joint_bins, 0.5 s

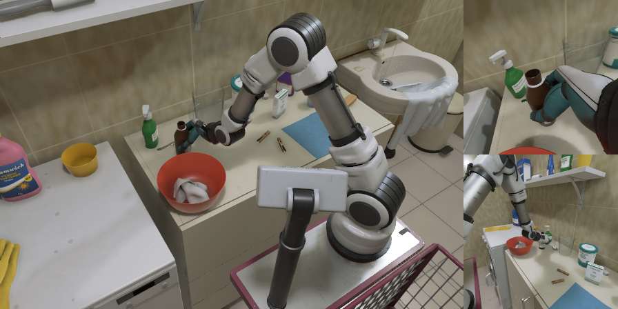R joints -21 35 1 125 11 -36 54, 852 152 69, 33 63 -71, 88 -47 -1, 47, tips 16 14 125, 21 74 126, 4 77 125, -13 75 122. Camera -14 513 934, 59 -39 -71, -53 -85 2

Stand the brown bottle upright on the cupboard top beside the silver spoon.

128 128 128 128 128 128 128 229 128 107 127 128 151 127 128 146 127 128 146 128
